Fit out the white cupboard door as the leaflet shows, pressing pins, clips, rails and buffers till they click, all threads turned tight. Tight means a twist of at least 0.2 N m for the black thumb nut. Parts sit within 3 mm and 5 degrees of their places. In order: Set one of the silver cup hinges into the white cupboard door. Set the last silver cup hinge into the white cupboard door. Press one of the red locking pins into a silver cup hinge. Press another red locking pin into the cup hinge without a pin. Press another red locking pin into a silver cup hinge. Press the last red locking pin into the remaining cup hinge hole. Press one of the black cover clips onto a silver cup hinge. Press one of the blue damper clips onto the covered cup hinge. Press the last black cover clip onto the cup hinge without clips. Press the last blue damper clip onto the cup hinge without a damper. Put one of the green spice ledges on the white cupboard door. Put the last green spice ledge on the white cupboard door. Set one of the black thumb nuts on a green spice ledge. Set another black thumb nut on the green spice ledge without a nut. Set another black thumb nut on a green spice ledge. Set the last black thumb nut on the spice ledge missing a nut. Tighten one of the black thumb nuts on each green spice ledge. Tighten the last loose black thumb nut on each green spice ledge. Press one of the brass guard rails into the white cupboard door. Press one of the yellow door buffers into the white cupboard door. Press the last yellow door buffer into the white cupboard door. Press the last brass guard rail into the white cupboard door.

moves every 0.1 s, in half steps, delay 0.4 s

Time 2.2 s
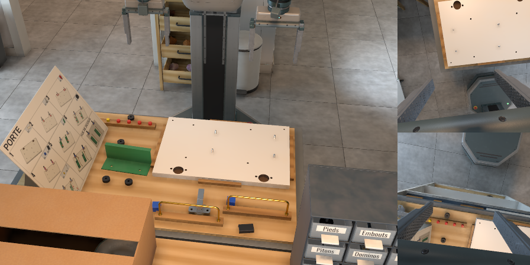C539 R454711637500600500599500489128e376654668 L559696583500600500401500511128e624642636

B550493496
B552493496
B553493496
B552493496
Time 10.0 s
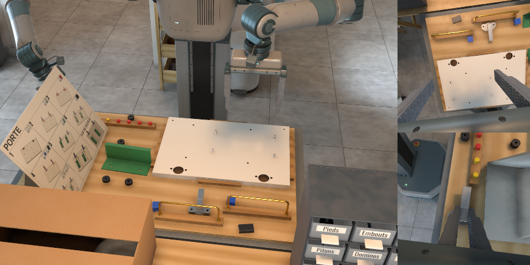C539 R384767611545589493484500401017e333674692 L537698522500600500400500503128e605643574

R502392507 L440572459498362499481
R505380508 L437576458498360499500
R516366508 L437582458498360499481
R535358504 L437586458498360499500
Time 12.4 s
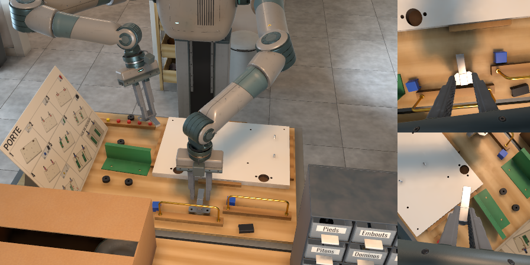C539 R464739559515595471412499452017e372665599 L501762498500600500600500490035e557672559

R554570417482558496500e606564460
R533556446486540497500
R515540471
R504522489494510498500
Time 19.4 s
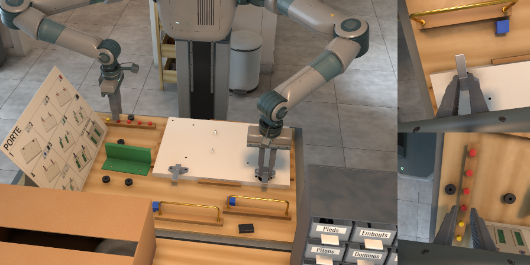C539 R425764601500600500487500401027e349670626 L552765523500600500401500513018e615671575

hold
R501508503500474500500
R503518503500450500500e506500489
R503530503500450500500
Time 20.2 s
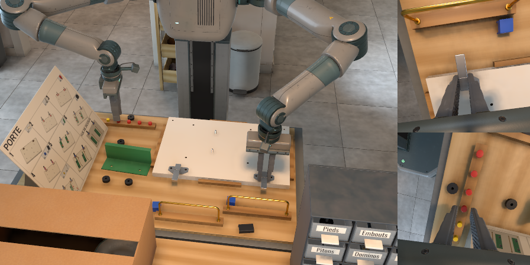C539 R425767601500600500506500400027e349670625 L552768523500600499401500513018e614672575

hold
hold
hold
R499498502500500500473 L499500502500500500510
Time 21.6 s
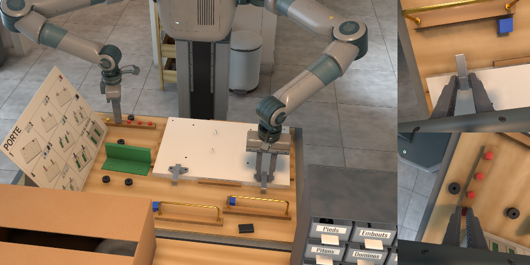C539 R425768601500600500512500401011e349671624 L552766523500600499401500513028e615671575

R590444392500512500500e588458398 L459428489500466500500
R601456381498514499500e602470395 L467448492500470500500
R607468375498514499500 L480468497
R608476373498512499500 L489484500500490500500
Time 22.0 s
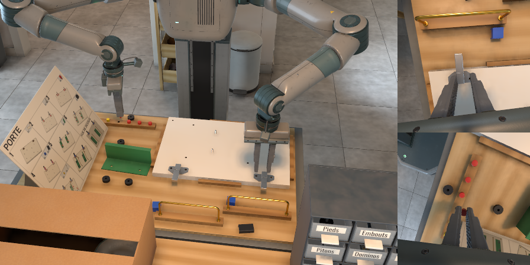C539 R432756593500600500508500400011e355663617 L548754522500600499400500501028e613665574

R609486371498512499500
R609494371498512499500
R609506371496514499500
R605518375496514499500e630522430
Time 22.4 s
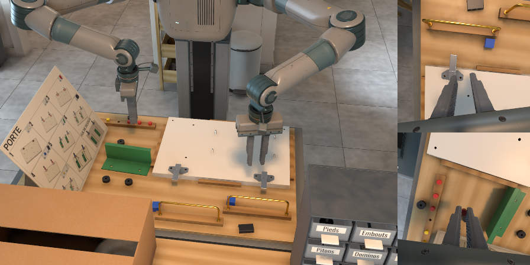C539 R448750572500600501500501400011e372659600 L543748521500600499401500488028e610662572

R594536387496512499500e621532442
R577548405496512499500e609544452
R550558438
R528556463497506501500
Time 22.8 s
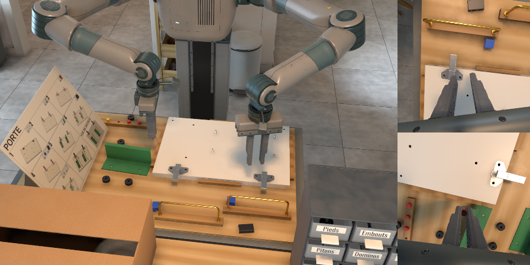C539 R466751551500600501493501400011e392661587 L543748521500600499401500487028e610662572

R509542486
R501522496498502499500
hold
R497500503
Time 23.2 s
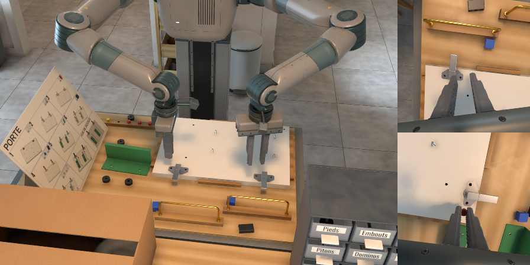C539 R477759538500600501487501401011e407668580 L544748521500600499401500487028e610661572

hold
hold
hold
hold
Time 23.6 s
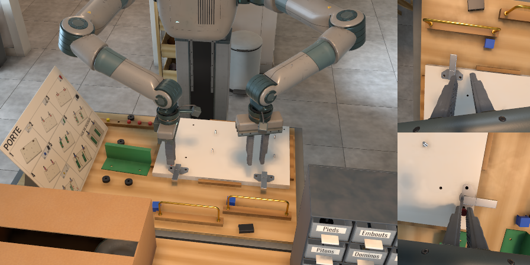C539 R478762537500600500486500401011e408670580 L544748521500600499401500487028e610661572

hold
L497496501
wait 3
R497510501
R496522501499500502500
R495528502
R497524503
R499516504
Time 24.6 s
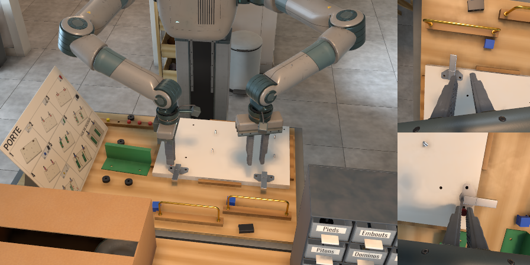C539 R477762537500600500486500401011e408670580 L543748520500600499401500487028e609661572

L499498504
hold
hold
R497504501
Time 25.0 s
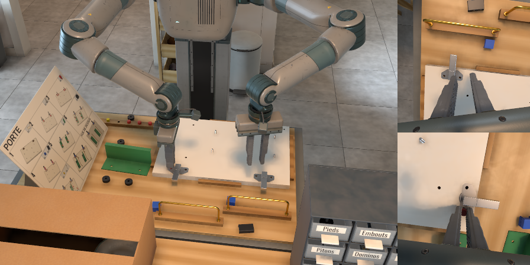C539 R477766537499600500486500401011e408672580 L543748520500600499401500487028e609661572

hold
R497510501
R497520501
R497530501
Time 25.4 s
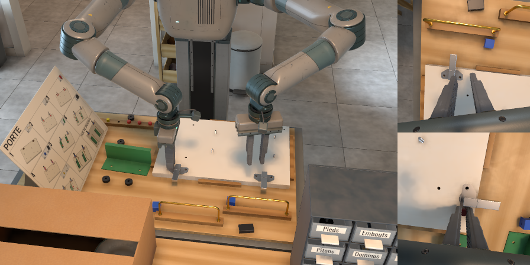C539 R477766537499600500486499401011e408672580 L543748521500600499401500487028e609661572

R497538501
R497536501
R497536501
R496518501
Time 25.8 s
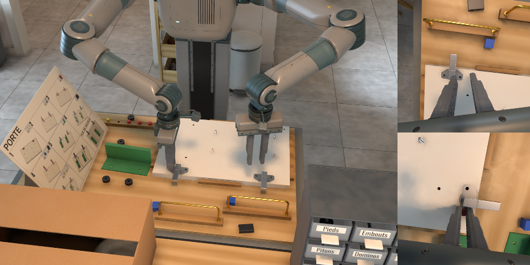C539 R477768537499600500486500401011e409673580 L544748521500600499401500487028e609661572

R496502501
R496492501
hold
R497492501500500500500
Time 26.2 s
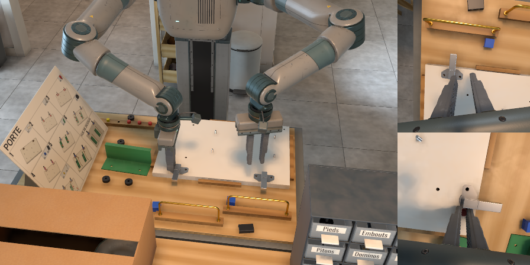C539 R477769537499600500486499401011e409674580 L543747521500600499401500487028e609662572

hold
hold
hold
R497492501500500500510
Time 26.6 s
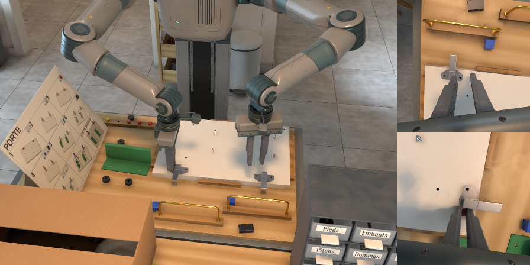C539 R477769537500600500486500401011e409674580 L543748520500600499401500487028e609662572

hold
R497494503
hold
R497496501 L497498503
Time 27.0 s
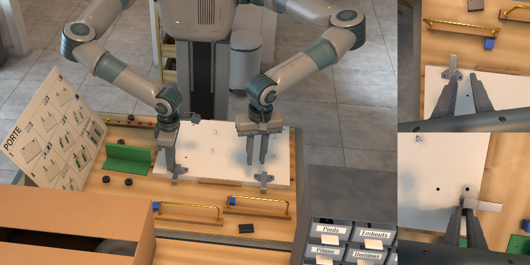C539 R477769537500600500486500401021e409674580 L543748521500600499401500487028e610661572

R497478501 L482498515500498500500
R493456502 L461500531500496500500
R476432502 L431502554500492500500
R452418502 L405504574500492500500
R421406501 L384506590500490500500
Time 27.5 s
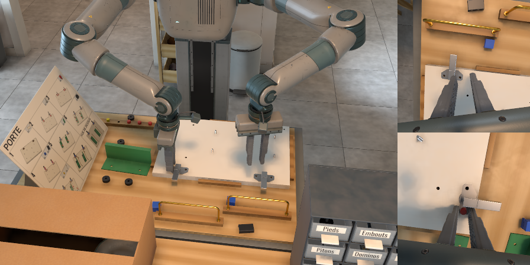C539 R477767537499600500486500401021e408673580 L543748521500600499401500487028e609661572

R396398498e424438534 L374506599500492500500e427500467
R380396497 L369508603500492500500e417500465
R372396496 L368510605502492501500e404500465
R369402497 L368510605502492501500e393504465
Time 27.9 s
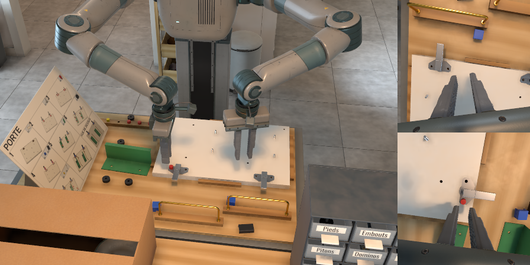C539 R471755537499600500486500401021e402666582 L530749531500600499402500483028e604661569

R373410498 L368512605502492501500e382508468
R392424499 L368510605500492500500e374512471
R417442500 L368512605500492500500e370512476
R451466501 L370514606499492502500e366516483
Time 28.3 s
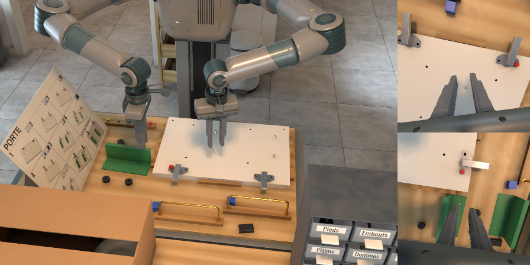C539 R451739536500600500486500401021e387656590 L508750548500600499402500478028e589661564

L371516604501492503500e361518490
R495494502 L371518604501492503500
L371518604501490503500
L371522604499490502500
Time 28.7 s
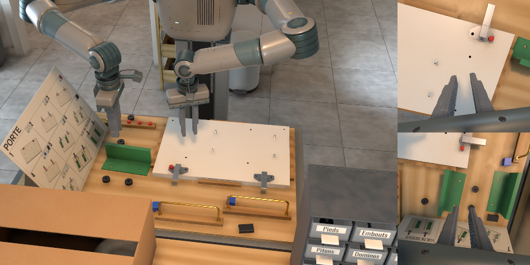C539 R435728536500600500487500401021e377651597 L486752565501600499404500473028e568662560

L373524603500490500500
L382530595500492500500
L400532583499492502500
L429536559499494502500
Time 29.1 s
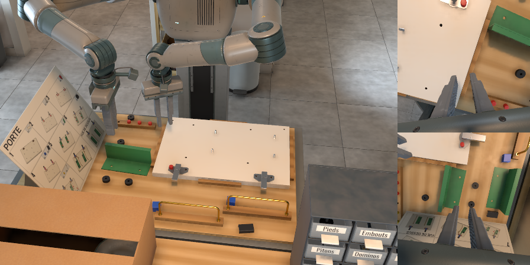C539 R434728536500600500486500401021e377651598 L465756582500600499405500468028e543665560

L459534536499494502500
L481524517
hold
L499502504
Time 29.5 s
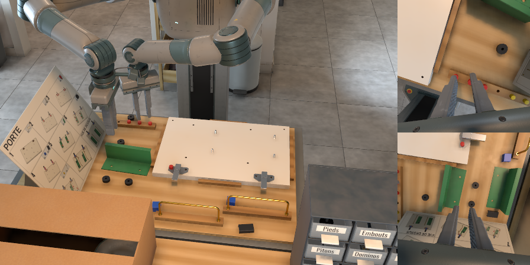C539 R434728536500600500486500401021e377651598 L447761596501600499407500464028e522671565

hold
hold
hold
hold
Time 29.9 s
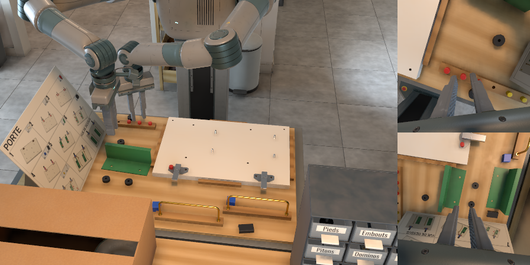C539 R434728535500600500486500401021e377651598 L445765598500600499407500462028e519674566

hold
R504498501 L506498500
R506498502
hold
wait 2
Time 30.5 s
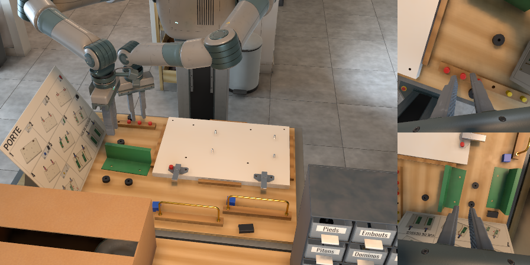C539 R434728536500600500486500401021e377651598 L445765598500600499407500462028e519674566

hold
L501506503502472501500
L501516504502450501500
L501528504502448501500
L501534504
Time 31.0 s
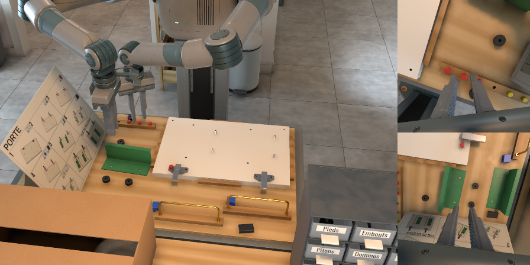C539 R434728536500600500486500401021e377651598 L445765598500600499407500462028e520674566

L501526504499486502500
hold
hold
hold
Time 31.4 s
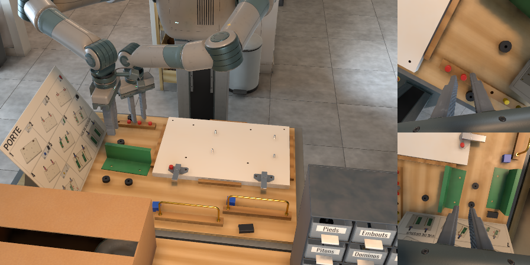C539 R435728536500600500486500401021e377651598 L445768598500600500418500443028e520677566

hold
L504498501500500500473
hold
hold
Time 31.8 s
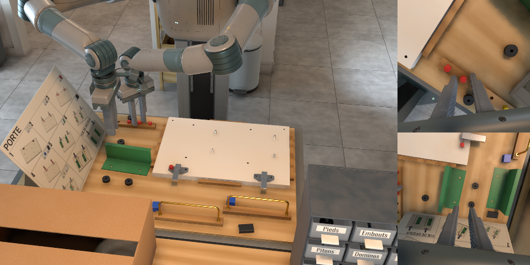C539 R434728536500600500486500401021e377651598 L445770598499600500420500440028e520678566

hold
L501486503
L501466503
L504448499500498500500e506462496
L511444493500494500500
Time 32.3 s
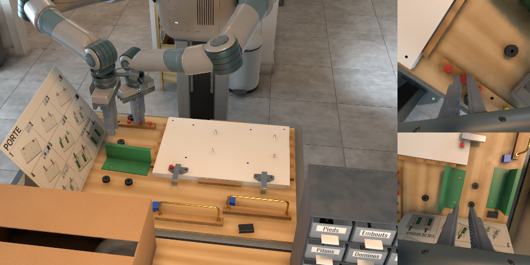C539 R434728536500600500486500401021e377651598 L445770598499600500420500440013e520678566

L533450480500488500500
L561458461500480500500
L595464439500476500500
L621470421501472498500
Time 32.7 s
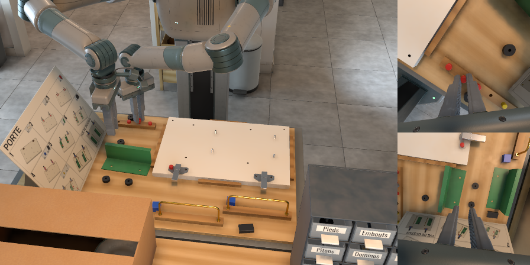C539 R434728536500600500486500401021e377650597 L445765598499600500421499439013e521673566

L637474410501472498500
L643478405501470498500
R501496503 L645484406501472498500
L645488406501472498500e661484501
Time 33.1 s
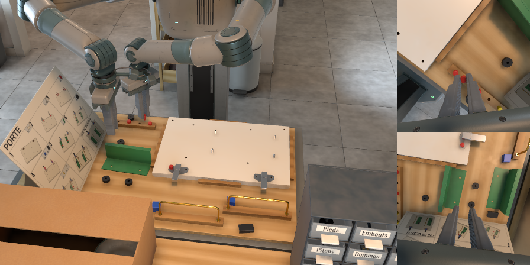C539 R434728536500600500486500401021e377650597 L455758591499600500428499431013e535669561

L646490404498474499500e653482511
L646492404498474499500
L646494404500474500500
L646498404501472498500
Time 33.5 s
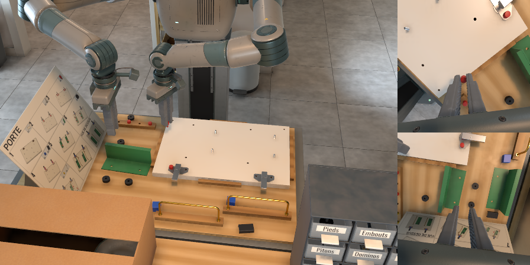C539 R435728535500600500486500401021e377650598 L478755575500600501440500420013e562666559

L646500404501472498500
L646502404499472497500
L644506403498472499500e602504541
L644510403498472499500e591504542
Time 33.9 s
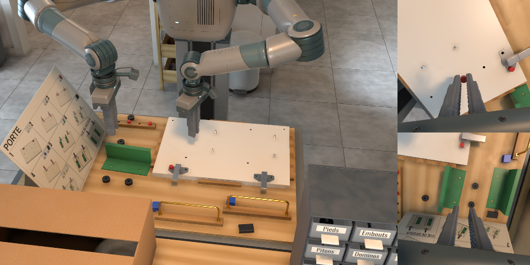C539 R435728536500600500486500401021e377650598 L501754559499600500452500412013e587664563

L635514409498472499500
L623520419498472499500
L595526439498474499500
L561532461499480497500
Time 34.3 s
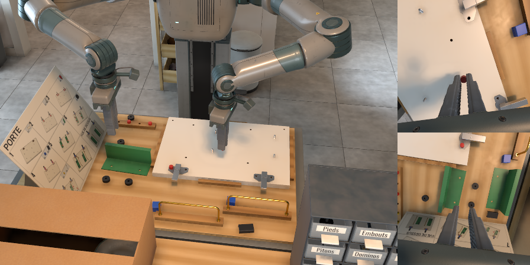C539 R435728535500600500486500401021e377650598 L525755542500600501467501406013e605665570

L530528481499488497500
L511518493
hold
hold
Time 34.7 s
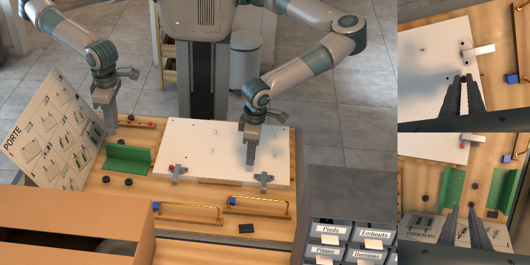C539 R435728535500600500486500401021e377651598 L544759529499600501482500402013e614668574

hold
hold
hold
L497498503
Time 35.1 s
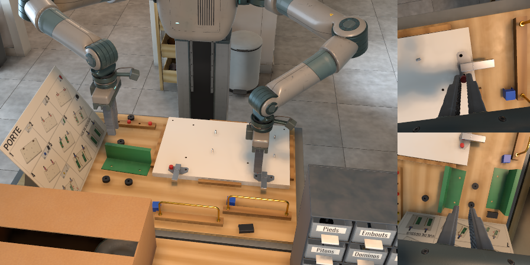C539 R435728535500600500486500401021e377651598 L547762528500600500486500401013e614669574

hold
L497498503
hold
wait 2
L497508501499498502500
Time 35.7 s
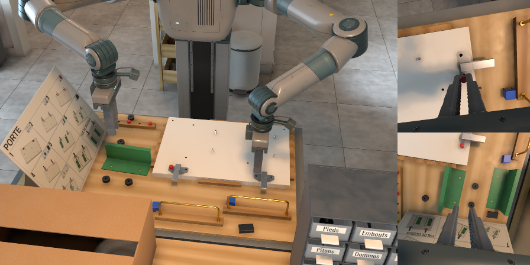C539 R435728535500600500486500401021e377651598 L547762528500600500486500401013e613669574

L497520501
L497526501
L497524501
L499516502
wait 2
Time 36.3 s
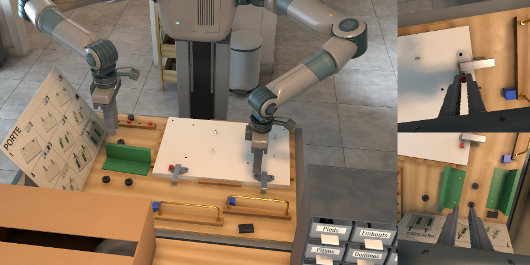C539 R435728536500600500486500401021e377651598 L546764528500600500487500401013e613670574

hold
hold
L501514503
L501524503
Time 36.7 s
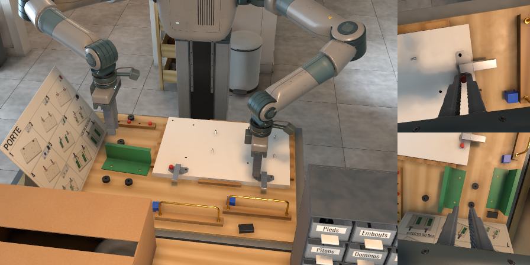C539 R435727536500600500486500401021e377651598 L546766527500600500487500401013e613671574

L501534503
L499536502
L499536502
L499526502
L501508503
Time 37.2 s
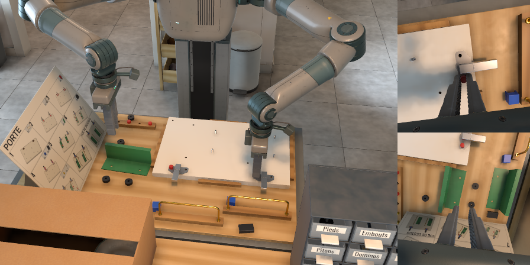C539 R435727536500600500486500401021e377651598 L546768527500600500487500401013e613672574

L501494503e500494500
L501490503e500492500
Le495492496
L499490502
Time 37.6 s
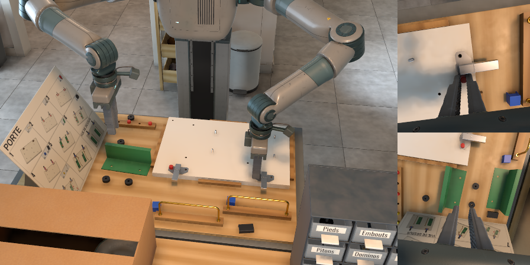C539 R435727536500600500486500401021e377651597 L546769528500600500487500401013e612673574

hold
hold
hold
L499490502500500500510
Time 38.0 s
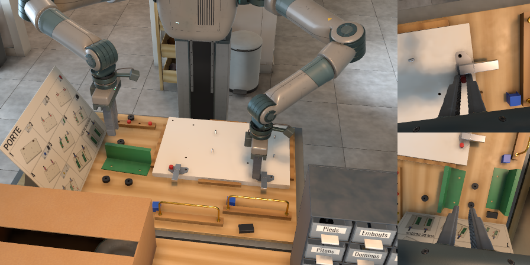C539 R435728535499600500486500401021e377651598 L546769528499600500487500401013e612672574

L499490502500500500509
hold
hold
R498504510500508500500 L499490502
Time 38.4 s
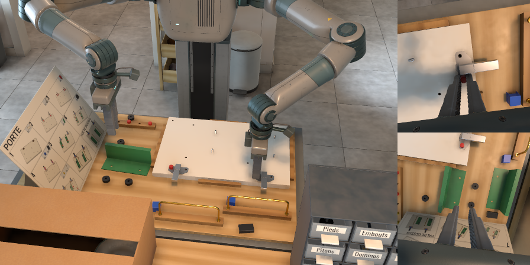C539 R435728535499600500486500401021e377651598 L546769527499600500487500401021e612672574

R499510525500520500500 L499466504
R499520555500534500503 L486442514
R499534589498546499500 L467424533
R499548621498556499500 L442420555
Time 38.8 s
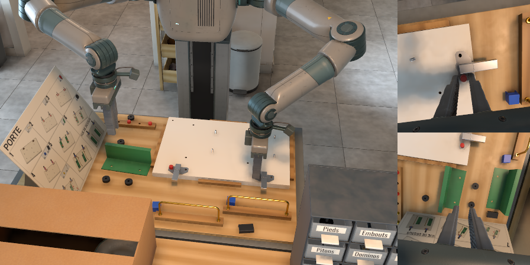C539 R435728536500600500486500401021e377651598 L546767527499600500487500401022e612671574

R500560640500560500500e443516545 L416422578
R500566651501562498503e447520545 L407434585
R501570654503562499500 L416452578
R499572653503562499500 L441470557
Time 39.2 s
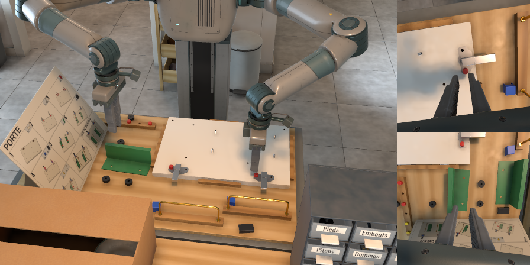C539 R435733547499600499463499407024e371652603 L542757531499600500487500401022e613666574

R499576653502560501500
R502580646500560500500
R502582635500560500500e475558521 L498498506500500500500
R503578610501554498500e482554515
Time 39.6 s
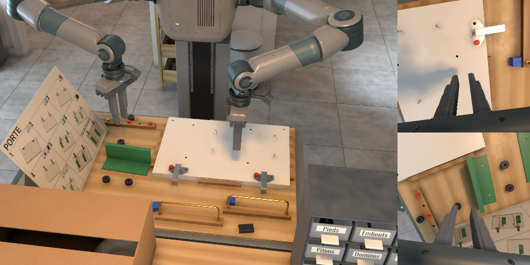C539 R435744572499600500434499425027e362656610 L528748544500600500487500401022e607661571

R502568577503542499500e492548505 L499498502
R501550543503528499500e500540500
R501530520
hold
